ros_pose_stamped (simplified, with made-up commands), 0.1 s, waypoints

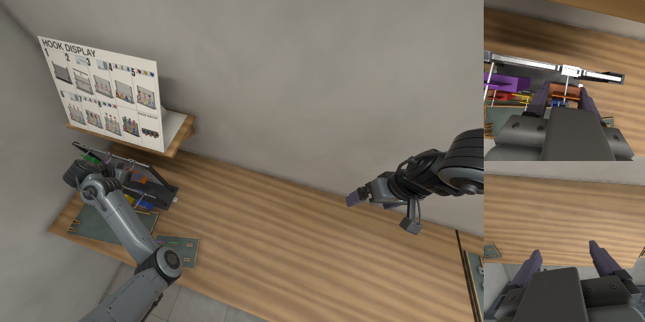R 391 -349 426, 0 0 -100, 0 -100 0, 94. L 497 469 260, 40 -10 -91, -24 -97 0, 55. Head 4 62. Camera 224 4 946, 47 3 -88, 7 -100 0
right_pose: {position: {x: 0.3910, y: -0.3486, z: 0.4263}, orientation: {x: 1.000, y: 0.000, z: 0.000, w: 0.000}}
right_gripper: {position: 0.0940}
left_pose: {position: {x: 0.4974, y: 0.4694, z: 0.2599}, orientation: {x: 0.970, y: -0.121, z: 0.209, w: 0.024}}
left_gripper: {position: 0.0552}
head: {pan: 0.068, tilt: 1.081}

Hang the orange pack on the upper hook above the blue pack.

right_pose: {position: {x: 0.3912, y: -0.3489, z: 0.4267}, orientation: {x: 1.000, y: -0.002, z: 0.000, w: 0.000}}
left_pose: {position: {x: 0.4975, y: 0.4694, z: 0.2604}, orientation: {x: 0.970, y: -0.121, z: 0.210, w: 0.024}}
left_gripper: {position: 0.0722}
head: {pan: 0.054, tilt: 1.081}
